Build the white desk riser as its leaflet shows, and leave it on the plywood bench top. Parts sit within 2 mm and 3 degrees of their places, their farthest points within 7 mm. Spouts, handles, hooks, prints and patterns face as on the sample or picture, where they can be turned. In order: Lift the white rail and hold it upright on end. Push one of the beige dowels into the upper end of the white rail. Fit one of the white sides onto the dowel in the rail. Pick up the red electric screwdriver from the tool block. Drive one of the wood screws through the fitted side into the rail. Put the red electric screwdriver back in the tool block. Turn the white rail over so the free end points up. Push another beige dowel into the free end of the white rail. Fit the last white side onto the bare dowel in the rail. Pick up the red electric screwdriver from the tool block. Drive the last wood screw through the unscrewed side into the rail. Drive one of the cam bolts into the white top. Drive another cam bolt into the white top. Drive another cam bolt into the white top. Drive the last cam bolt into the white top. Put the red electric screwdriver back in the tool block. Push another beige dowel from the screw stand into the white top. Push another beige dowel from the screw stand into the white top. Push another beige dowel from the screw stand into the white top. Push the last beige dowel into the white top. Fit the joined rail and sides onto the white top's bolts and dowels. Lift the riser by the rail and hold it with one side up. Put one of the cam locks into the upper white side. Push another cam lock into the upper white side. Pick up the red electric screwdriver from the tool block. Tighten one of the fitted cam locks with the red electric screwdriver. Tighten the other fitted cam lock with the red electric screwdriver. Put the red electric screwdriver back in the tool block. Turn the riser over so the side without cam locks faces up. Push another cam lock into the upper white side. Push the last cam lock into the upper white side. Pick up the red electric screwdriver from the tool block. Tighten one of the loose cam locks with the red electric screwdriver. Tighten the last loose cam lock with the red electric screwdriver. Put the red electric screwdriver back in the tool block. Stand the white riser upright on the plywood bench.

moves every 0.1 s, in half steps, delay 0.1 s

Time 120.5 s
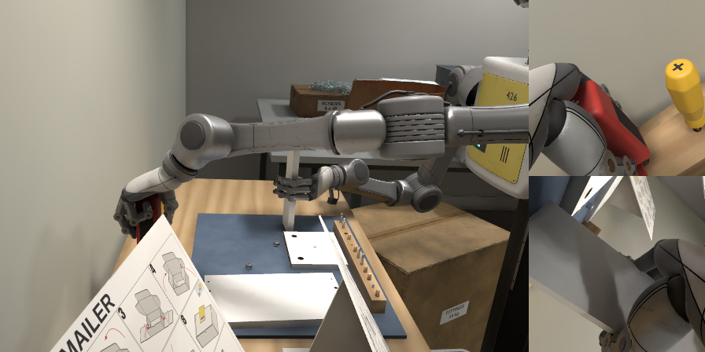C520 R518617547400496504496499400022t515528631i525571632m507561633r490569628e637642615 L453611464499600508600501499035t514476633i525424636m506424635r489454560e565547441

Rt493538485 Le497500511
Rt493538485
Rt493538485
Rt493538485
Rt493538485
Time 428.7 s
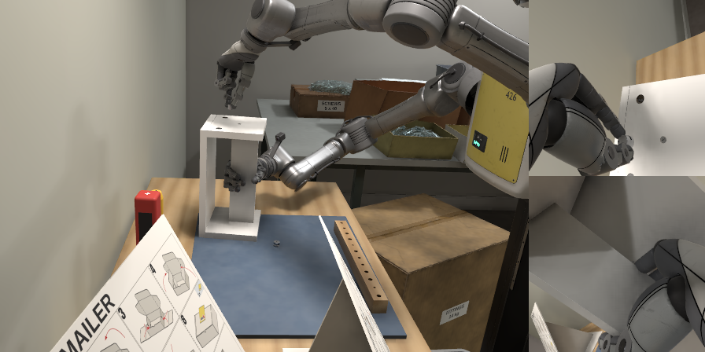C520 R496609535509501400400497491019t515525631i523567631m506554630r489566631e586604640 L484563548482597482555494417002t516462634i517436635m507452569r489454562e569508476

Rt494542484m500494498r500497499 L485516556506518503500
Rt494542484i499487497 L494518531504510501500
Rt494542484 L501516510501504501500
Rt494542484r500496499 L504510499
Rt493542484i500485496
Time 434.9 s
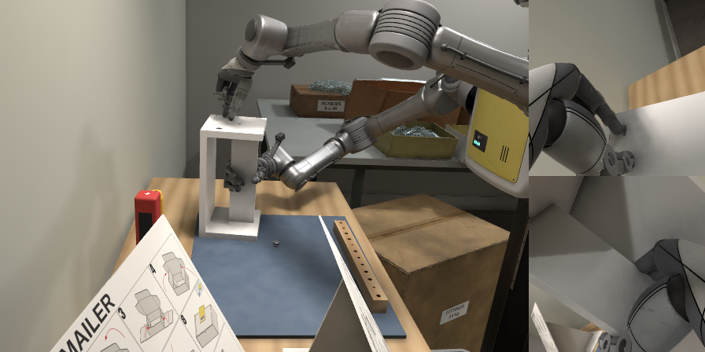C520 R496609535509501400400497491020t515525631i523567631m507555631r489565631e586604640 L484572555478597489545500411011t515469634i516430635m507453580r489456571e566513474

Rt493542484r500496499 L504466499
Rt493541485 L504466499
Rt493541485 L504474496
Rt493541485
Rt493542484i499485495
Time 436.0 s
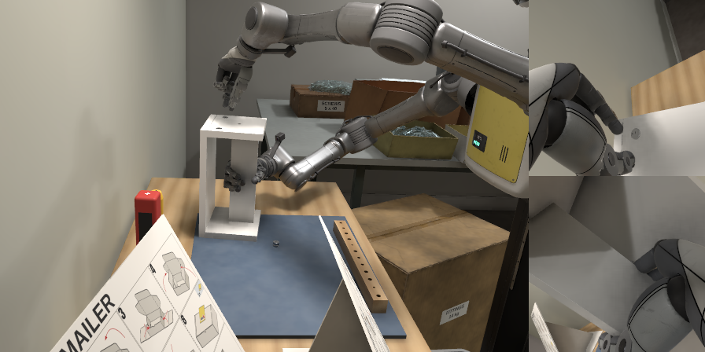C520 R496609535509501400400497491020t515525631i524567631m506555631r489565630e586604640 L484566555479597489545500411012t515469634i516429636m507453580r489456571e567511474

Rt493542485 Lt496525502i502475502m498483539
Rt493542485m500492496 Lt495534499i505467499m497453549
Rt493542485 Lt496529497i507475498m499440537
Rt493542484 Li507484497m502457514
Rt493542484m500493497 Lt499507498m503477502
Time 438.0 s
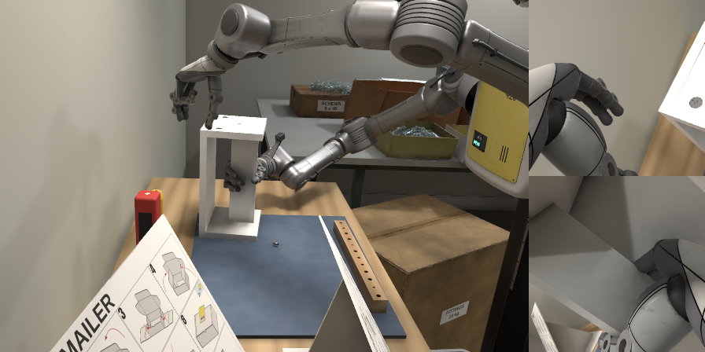C520 R496609535509501400400498491020t515525631i524566631m507555630r489565630e586604640 L468567507492600497585505447064t512489634i526407635m507410635r489456571e570510451

Rt493542484 L472528405507468496500e495528480
Rt493542485 L473536409509468495500e492534486
Rt493542485 L472542410509470495500e490542490
Rt493542484 L473542409507468496500e489544491
Rt493542484 L473542409507468496500e489546497
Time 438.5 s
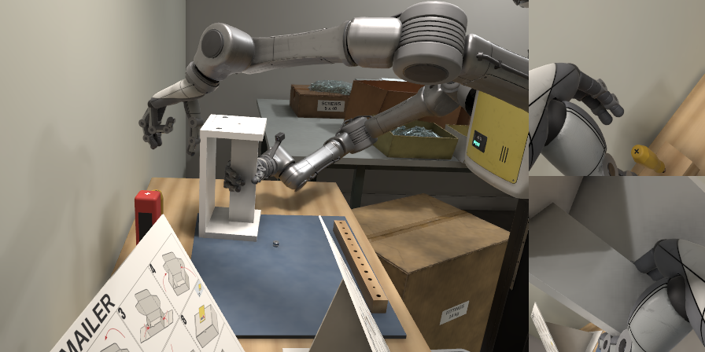C520 R496609535509501400400498491020t515525631i524566631m507555630r489565630e586604640 L459577483498600503596503474064t512489634i525409636m507409635r489456572e569517445

Rt493542484 L476540412507470496500e486548503
Rt493542485 L477538419507472496500e484552510
Rt493542485 L483530433506476497500e484548512
Rt493542484 L490520455504484499500e490538515
Rt494542484 L498508474503492500500
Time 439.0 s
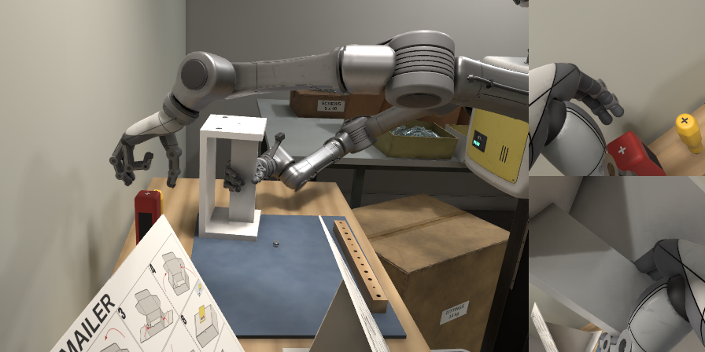C520 R496609535509501400400498491020t515525631i524566631m507555630r489565630e586604640 L453586465500600509600500496064t512489634i525409636m507409635r489456572e567526445

Rt494542484 L503502489500496500500
Rt493542485 L506498497
Rt494542485
Rt494542484
Rt494542484
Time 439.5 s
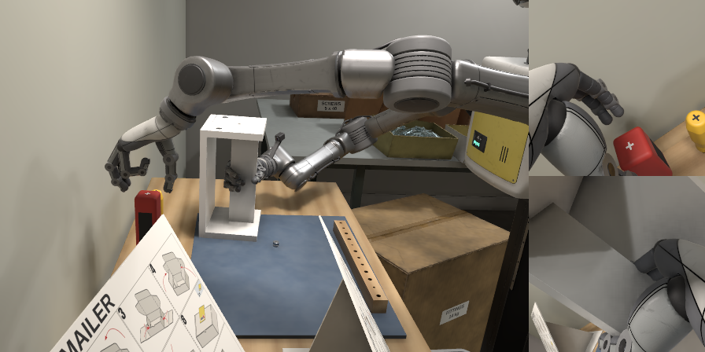C520 R496609535509501400400498491020t515525631i524566631m507555630r489565630e586604640 L453586464500600509600500498064t512489634i525409636m507409635r489456572e566527445

Rt494542484
Rt494542484 L507498502
Rt494542484
Rt494542484 L507496502
Rt494542484
Rt494542484
Rt494542484 L507500499
Rt494542484 L507510499
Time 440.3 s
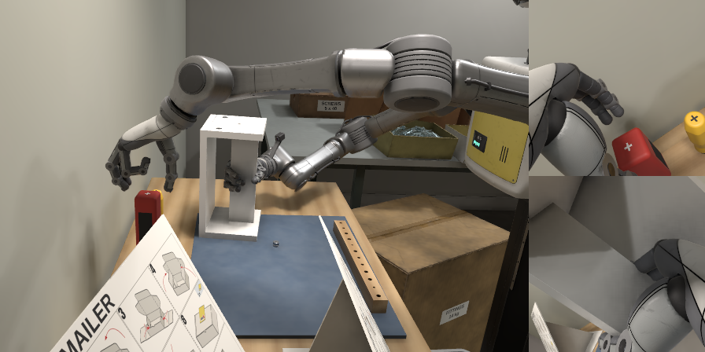C520 R496609535509501400400498491020t515525631i524566631m507555630r489565630e586604640 L453586464500600509600500498064t512489634i525409636m507409635r489456572e566527445

Rt494542484 L507524499499500501500
Rt494542484 L507544499
Rt494542484 L506560500499502501500
Rt494542484 L506570500
Rt494542484 L504570499
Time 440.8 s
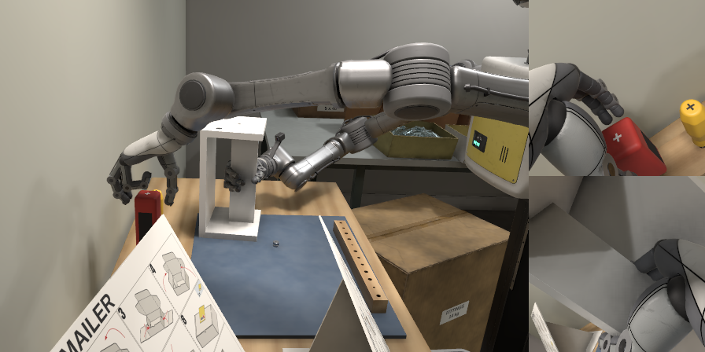C520 R496609535509501400400498491020t515525631i524566631m507555630r489565630e586604640 L453597464500600508600500497064t512489634i525409636m507409635r489456572e565533444

Rt494542484 L507564499e490542518
Rt494542484 L507550499e491536517
Rt494542484 L506530500
Rt494542484 L506518500
Rt494542484
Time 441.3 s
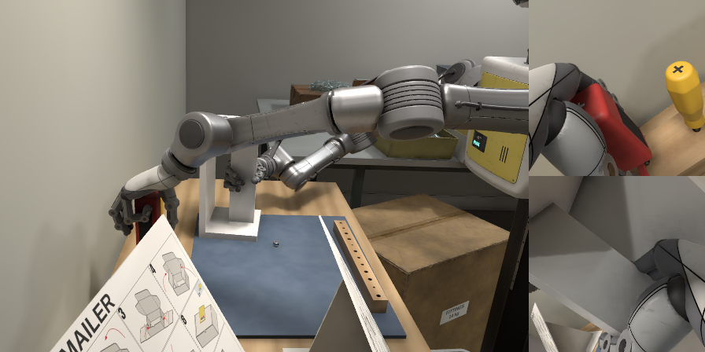C520 R496609535509501400400498491020t515525631i524566631m507555630r489565630e586604640 L453611464500600508600500497064t512489634i525409636m507409635r489456572e564539446

Rt494542484 L507500499
Rt494542484
Rt494542484
Rt494542484 Lt500498500i500501500m500502500
Rt494542484 Lt501495500i500504500m500505500
Rt494542484 Li500504500
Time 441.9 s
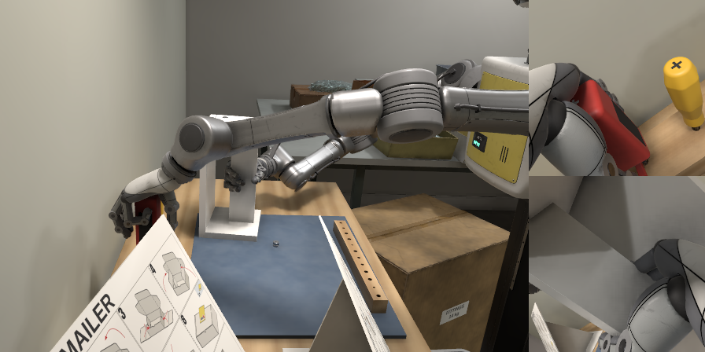C520 R496609535509501400400498491020t515525631i524566631m507555630r489565630e586604640 L453611464500600508600501497061t512488634i525410636m507411635r489456572e564540446

Rt494542484 Lt501495500i500505500m500505500
Rt494542484 Lt501496500i500505500m500505500
Rt494542484 Lt501496500i500505500m500505500
Rt494542484 Lt501496500i500505500m500505500
Rt494542484 Lt501496500i500506500m500505500
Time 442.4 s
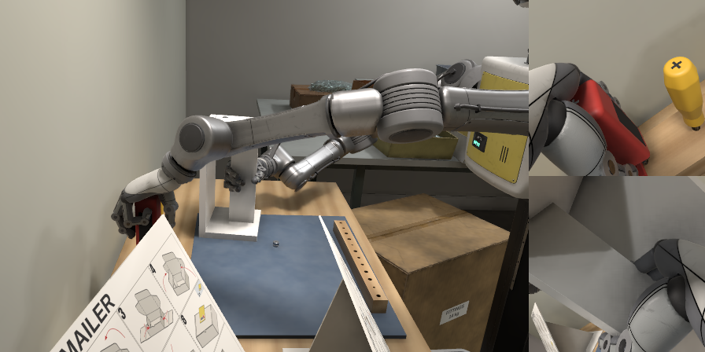C520 R496609535509501400400498491020t515525631i524566631m507555630r489565630e586604640 L453611464500600508600501497046t513481634i525418636m507419635r489456572e564540446

Rt494542484 Lt501496500i500506500m500505500
Rt494542484 Lt501497500i500506500m500505500
Rt494542484 Lt499500500i500502500m500501500
Rt494542484 Lt501481496i499510497m499509497r500500498
Rt494542484 Lt504462487i498519494m499518493r500500497
Rt494542484 Lt506453480i497525492m499523490r500500497
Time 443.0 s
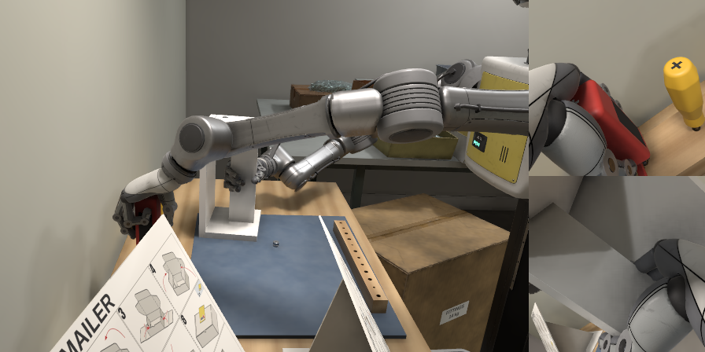C520 R496609535509501400400498491020t515525631i524566631m507555630r489565630e586604640 L453611464499600508600501497036t514476634i526424635m507423635r489456570e564540446

Rt494542484 Lt505454480r500500497
Rt494542484 Lt505453480i497527492m499525490r500500497
Rt494542484 Lt505454480i497527491r500500497
Rt494542484 Lt505454479r500499497
Rt494542484 Lt505453479r500499497
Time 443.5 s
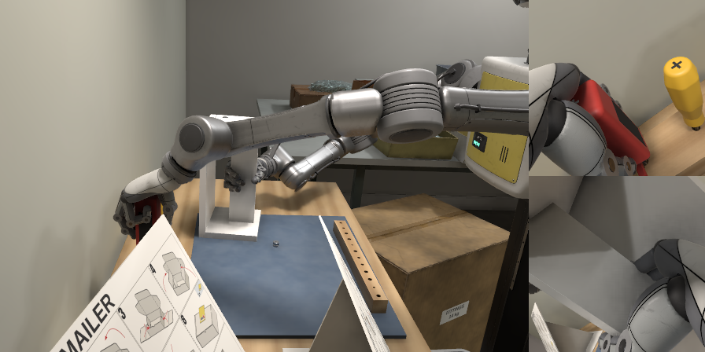C520 R496609535509501400400498491020t515525631i524566631m507555630r489565630e586604640 L453611464499600508600501497035t514475634i525424636m507424635r489456565e564540446

Rt494542484 L507496499t505453479r500499497
Rt494542484 L507488499t505453479r500499497
Rt494542484 L507478499t505453479
Rt494542484 L506458500t505453479r500499498
Rt494542484 L506442500t505453479r500499499
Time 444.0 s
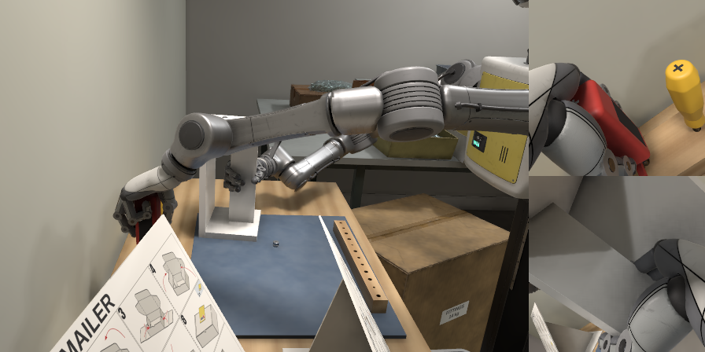C520 R496609535509501400400498491020t515525631i524566631m507555630r489565630e586604640 L453608464500600508600501497035t514475634i525424636m507424635r489454561e565538445

Rt494542484 L506428500t505453479
Rt494542484 L508426500t505453479
Rt495542484 L510418507t505453479e503464511
Rt495542484 L512412516500502500500t505453479e503462514
Rt495542484 L516406534501506501500t505453479e504456516
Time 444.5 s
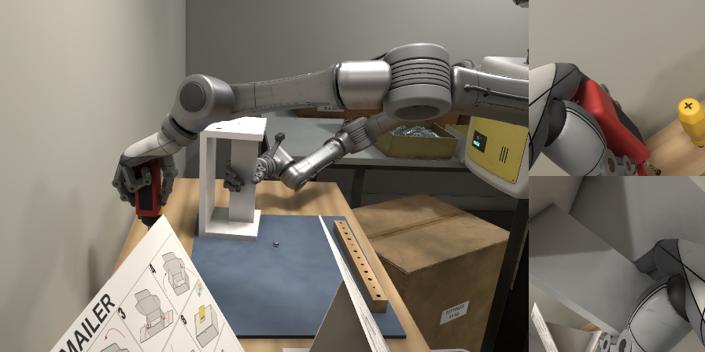C520 R496609535509501400400498491020t515525631i524566631m507555630r489565630e586604640 L453589466499600508600501497035t514475634i525424636m507424635r489454560e567527444

Rt495542484 L520406550500508500500t505453479
Rt495542484 L524406560500510500500t505453479
Rt495542484 L527408566500510500500t505453479
Rt495542484 L526408564500510500500t505453479
Rt495542484 L526408564500510500500t504453479e502464540
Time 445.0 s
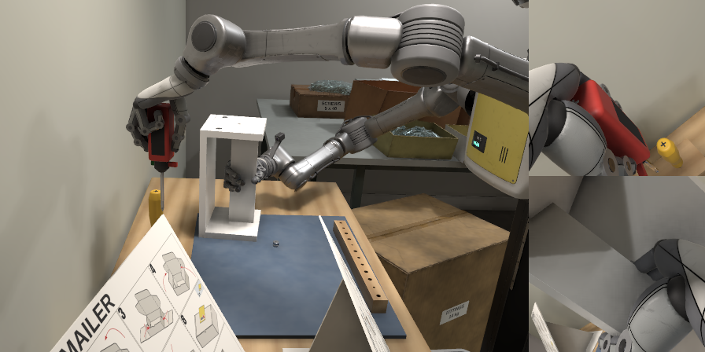C520 R496609535509501400400498491020t515525631i524566631m507555630r489565630e586604640 L458566481500600508599501488035t514475634i525424636m507424635r489454560e569514447

Rt495542484 L524408566501508499500t504453479e503466547
Rt495542484 L526406564500508500500t504453479e500468550
Rt495542484 L526408564500510500500t504453479e502476554
Rt495542484 L527410566501510501500t504453479e500478558
Rt495542484 L526416567503510500500t504453479e500484564
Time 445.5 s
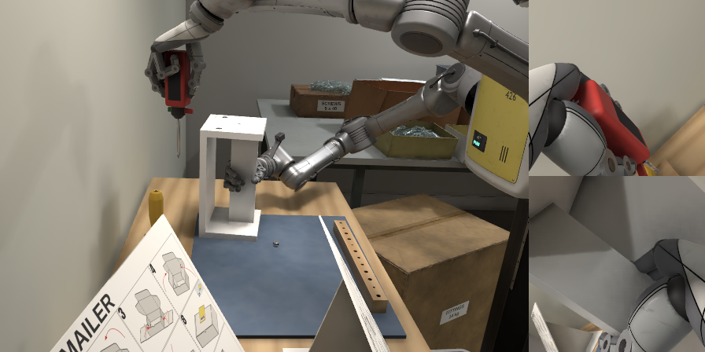C520 R496609535509501400400498491020t515525631i524566631m507555630r489565630e586604640 L463543498501600508598501480035t514475634i525424636m507424635r489454560e571503458

Rt495542484 L527426571500510500500t504453479e499488568
Rt495542484 L531448581500510500500t504453479e499490565
Rt495542484 L535470591500508500500t504453479e500494558
Rt495542484 L536486598500508500500t504453479i498526491e502498557
Rt495542484 L536494601500510500500t504453479e500502558
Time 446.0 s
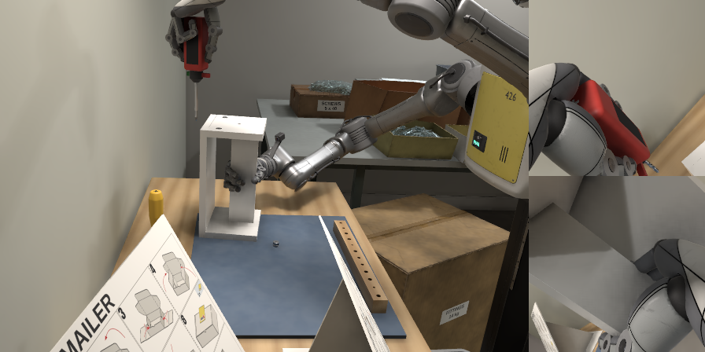C520 R496609535509501400400498491020t515525631i524566631m507555630r489565630e586604640 L470532521502600508596501472035t514475634i526424636m507424635r489454560e573498471

Rt495542484 L536496604501510501500t504453479e499506562
Rt495542484 L538496605501510501500t504453479e502510568
Rt495542484 L538496605500510500500t504453479e504514576
Rt495542484 L538498600501510499500t504453479e503516578
Rt495542484 L532502585503508500500t504453479e503518567
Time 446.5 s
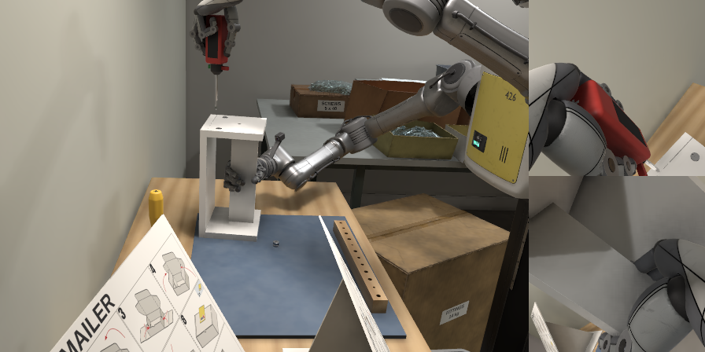C520 R496609535509501400400498491020t515525631i524566631m507555630r489565630e586604640 L478532549503600508593500464035t514475634i527424636m507424635r489454560e574498487

Rt495542484 L526508564501506501500t504453479e502520554
Rt495542484 L516510534t504453479e499518534
Rt495542484 L511510512t504453479e497516517
Rt495542484 L509504497t504453479e497512508
Rt495542484 Lt504453479e496510507
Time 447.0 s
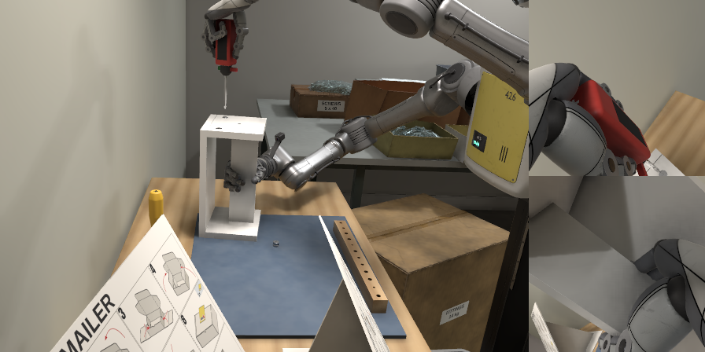C520 R496609535509501400400498491020t515525631i524566631m507555630r489565630e586604640 L481535558503600508592501461035t514475634i527424636m507424635r489454560e575500492

Rt495542484 Lt504453479
Rt495542484 Lt504453479
Rt495542484 Lt504453479
Rt495542484 Lt504453479
Rt495542484 L506496494t504453479
Rt495542484 L507496493t504453479
Rt495542484 Lt504453479
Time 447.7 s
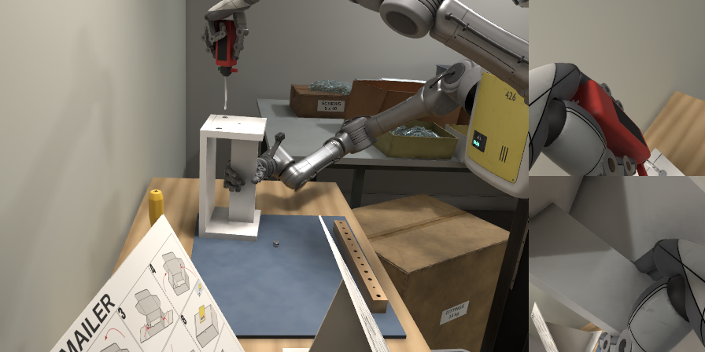C520 R496609535509501400400498491020t515525631i524566631m507555630r489565630e586604640 L481535558503600508592501461035t514475634i527424636m507424635r489454560e575500492

Rt495542484 Lt504453479
Rt495542484 Lt504453479
Rt495542484 Lt504453479
Rt495542484 L506500497t504453479i496526491
Rt495542484 L507506499t504453479
Rt495542484 L508512500499500501500t504453479
Rt495542484 L508514500t504453479
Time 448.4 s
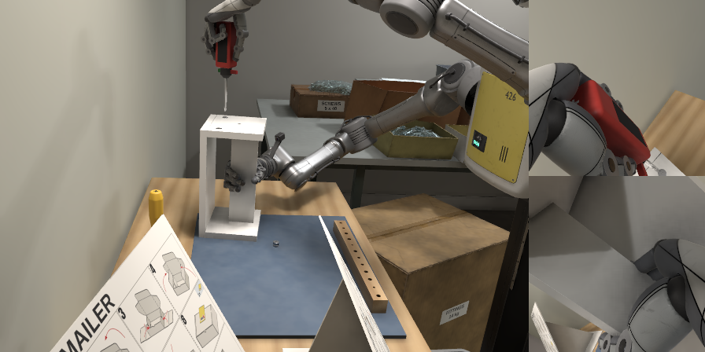C520 R496609535509501400400498491020t515525631i524566631m507555630r489565630e586604640 L481537558502600508592501461035t514475634i526424636m507424635r489454560e574500491

Rt495542484 L507510499t504453479
Rt495542484 L506506497t504453479
Rt495542484 L506504497500500500500t504453479
Rt495542484 L506504497t504453479
Rt495542484 L506504497t504453479
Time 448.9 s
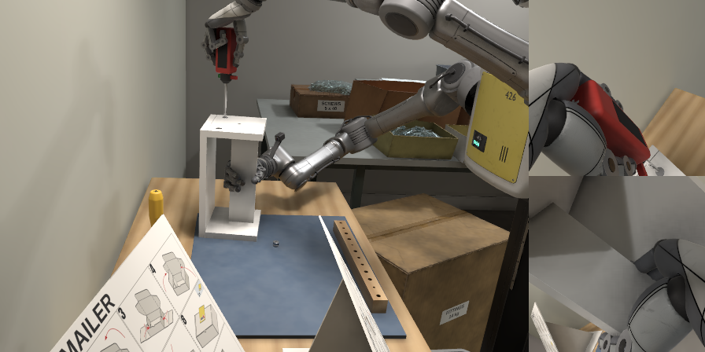C520 R496609535509501400400498491020t515525631i524566631m507555630r489565630e586604640 L481540559502600508592501461035t514475634i526424636m507424635r489454560e574500490

Rt495542484 L507502496t504453479
Rt495542484 Lt504453479
Rt495542484 L506504497t504453479
Rt496542484 Lt504453479
Rt496542484 Lt504453479
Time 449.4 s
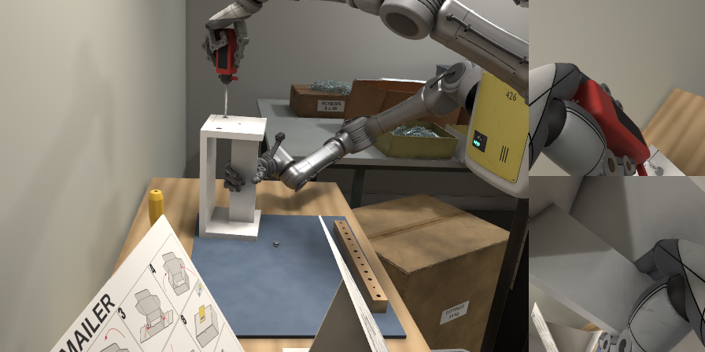C520 R496609535509501400400498491020t515525631i524566631m507555630r489565630e586604640 L481540559502600508592501461035t514475634i526424636m507424635r489454560e574500490

Rt496542484 Lt504453479
Rt496542484 L503506497t504453479
Rt496542484 Lt504453479
Rt496542484 L506504497t504453479
Rt496542484 Lt504453479
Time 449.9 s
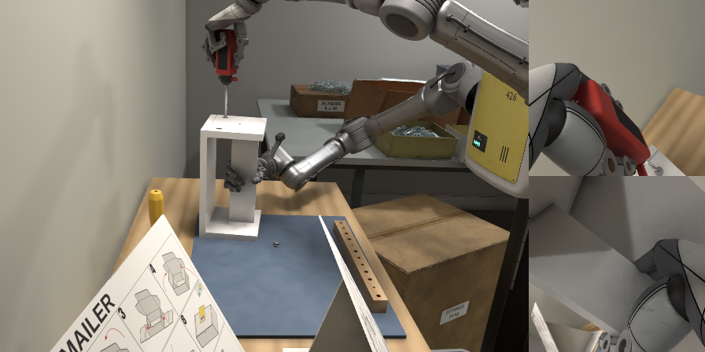C520 R496609535509501400400498491020t515525631i524566631m507555630r489565630e586604640 L481541559502600508592501461035t514475634i526424636m507424635r489454560e574501490

Rt496542484 Lt504453479
Rt496542484 Lt504453479
Rt496542484 Lt504453479
Rt496542484 Lt504453479
Rt496542484 Lt504453479
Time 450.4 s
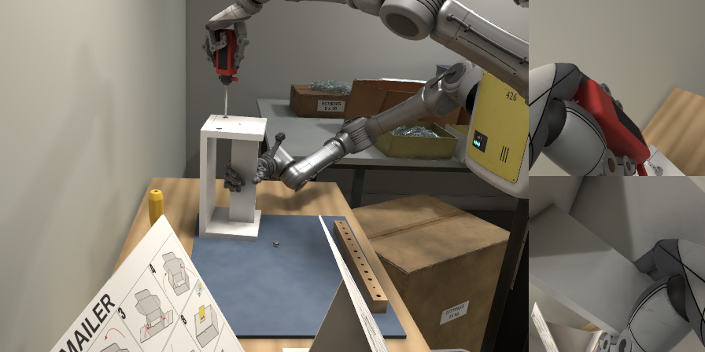C520 R496609535509501400400498491020t515525631i524566631m507555630r489565630e586604640 L481541558502600508592501461035t514475634i526424636m507424635r489454560e574501490

Rt496542484 Lt504453479
Rt496542484 Lt504453479
Rt496542484 Lt504453479
Rt496542484 Lt504453479
Rt496542485 Lt504453479
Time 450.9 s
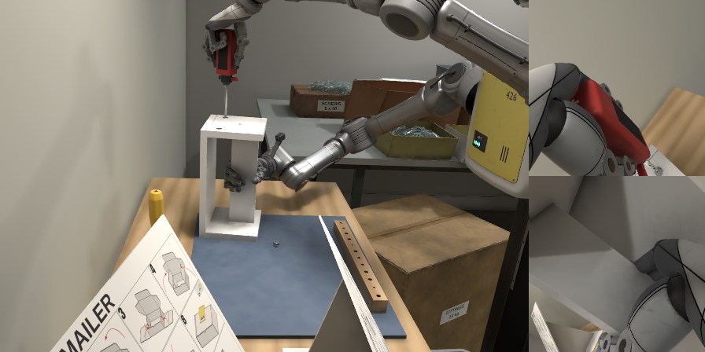C520 R496609535509501400400498491020t515525631i524566631m507555630r489565630e586604640 L481541558502600508592501461035t514475634i526424636m507424635r489454560e574501490

Rt496542485m499492497 Lt505453479
Rt496542484 Lt505453479
Rt496542484 Lt505453479
Rt496542484 Lt505453479
Rt496542484 Lt505453479
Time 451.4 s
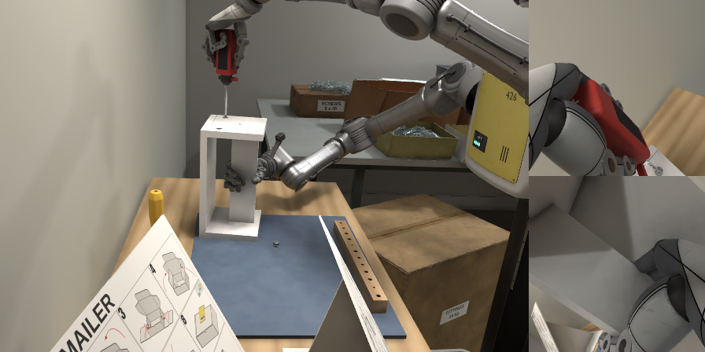C520 R496609535509501400400498491020t515525631i524566631m507555631r489565630e586604640 L481541558502600508592501461035t514475634i526424636m507424635r489454560e574501490

Rt496542484 Lt505453479
Rt496542484 Lt505453479m499525489
Rt496542484 Lt505453479
Rt496542484 L504500499t505453479
Rt496542484 L504492499t505453479
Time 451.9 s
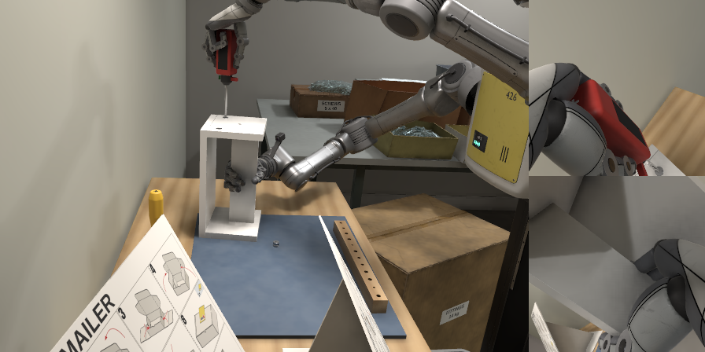C520 R496609535509501400400498491020t515525631i524566631m507555631r489565630e586604640 L481541558502600507592501461035t514475634i527424636m509424635r489454560e574501490

Rt496542484 L504480499t505453479
Rt496542484 L506468497t505453479
Rt496542484 L507464496t505453479
Rt496542484 L507472496t505453479
Rt496542485 L507484496t505453479
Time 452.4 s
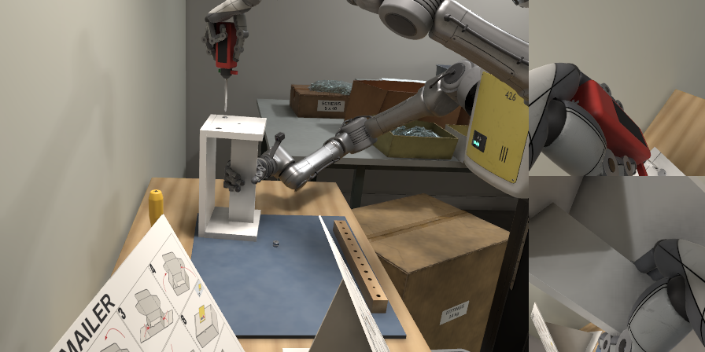C520 R496609535509501400400498491020t515525631i524566631m507555631r489565630e586604640 L481536559502600507592501461035t514475634i527424636m509424635r489454560e574500492

Rt496542485 Lt505453479
Rt496542484 Lt505453479
Rt496542484 L507494496t505453479
Rt496542485 Lt505453479
Rt496542485m499491496 Lt506453479
Rt496542485 L507498496t506453479
